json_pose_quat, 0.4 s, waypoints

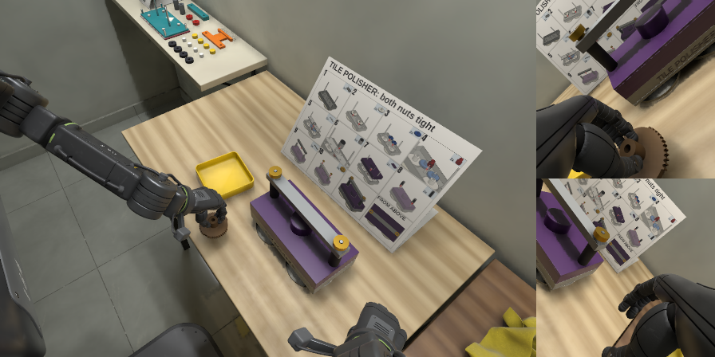R 402 -230 173, 0 0 -100, 96 26 0, 42, tips 13 12 104, 20 67 106, 6 67 105, -8 34 56, -18 33 50. L 350 150 66, 0 1 -100, -100 -3 0, 13, tips 13 -26 104, 21 -51 105, 4 -52 105, -8 -33 50, -18 -33 45. Base. Camera 213 -239 724, 38 49 -79, 80 -60 0
{"right": {"position": [0.402, -0.230, 0.173], "rotation": [0.001, 0.607, 0.795, 0.002], "gripper": 0.042, "thumb": [0.013, 0.012, 0.104], "index": [0.020, 0.067, 0.106], "middle": [0.006, 0.067, 0.105], "ring": [-0.008, 0.034, 0.056], "little": [-0.018, 0.033, 0.050]}, "left": {"position": [0.350, 0.150, 0.066], "rotation": [0.001, -0.719, 0.695, 0.003], "gripper": 0.013, "thumb": [0.013, -0.026, 0.104], "index": [0.021, -0.051, 0.105], "middle": [0.004, -0.052, 0.105], "ring": [-0.008, -0.033, 0.050], "little": [-0.018, -0.033, 0.045]}, "base": [0.000, 0.000, 0.000]}

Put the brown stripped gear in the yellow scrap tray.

{"right": {"index": [0.021, 0.067, 0.106], "middle": [0.006, 0.066, 0.105], "ring": [-0.008, 0.033, 0.056], "little": [-0.018, 0.033, 0.049]}, "left": {"position": [0.363, 0.166, 0.070], "rotation": [0.002, -0.719, 0.695, -0.002], "gripper": 0.000, "thumb": [0.015, -0.039, 0.100], "index": [0.019, -0.043, 0.102], "middle": [0.004, -0.046, 0.103], "ring": [-0.008, -0.034, 0.048], "little": [-0.018, -0.035, 0.043]}}
